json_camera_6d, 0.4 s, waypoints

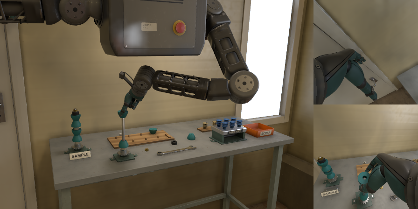R -145 30 1138, -51 83 25, 10 -23 97, 25, tips 15 19 124, 15 73 126, 6 45 63, -10 43 56. L -610 -364 1118, -1 97 23, 41 22 -89, 96, tips 15 12 123, 21 -106 124, 4 -106 125, -13 -107 122. Base. Camera 509, 1 -97 -23
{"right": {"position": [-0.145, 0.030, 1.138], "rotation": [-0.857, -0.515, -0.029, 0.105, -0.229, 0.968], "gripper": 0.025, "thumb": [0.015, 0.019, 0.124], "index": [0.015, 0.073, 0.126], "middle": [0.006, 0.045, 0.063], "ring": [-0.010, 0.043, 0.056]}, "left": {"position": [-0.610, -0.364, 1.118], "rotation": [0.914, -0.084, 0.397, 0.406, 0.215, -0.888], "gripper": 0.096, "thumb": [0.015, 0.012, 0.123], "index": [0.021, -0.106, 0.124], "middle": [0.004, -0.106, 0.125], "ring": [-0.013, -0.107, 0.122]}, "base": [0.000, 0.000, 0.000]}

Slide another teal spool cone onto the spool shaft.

{"right": {"position": [-0.146, 0.093, 1.153], "rotation": [-0.856, -0.515, -0.030, 0.104, -0.229, 0.968], "gripper": 0.010, "thumb": [0.016, 0.028, 0.123], "index": [0.015, 0.065, 0.124], "middle": [0.006, 0.044, 0.064], "ring": [-0.010, 0.043, 0.056]}, "left": {"position": [-0.610, -0.364, 1.118], "rotation": [0.914, -0.084, 0.397, 0.406, 0.216, -0.888], "gripper": 0.096, "thumb": [0.015, 0.012, 0.123], "index": [0.021, -0.106, 0.124], "middle": [0.004, -0.106, 0.125], "ring": [-0.013, -0.107, 0.122]}, "base": [0.000, 0.000, 0.000]}
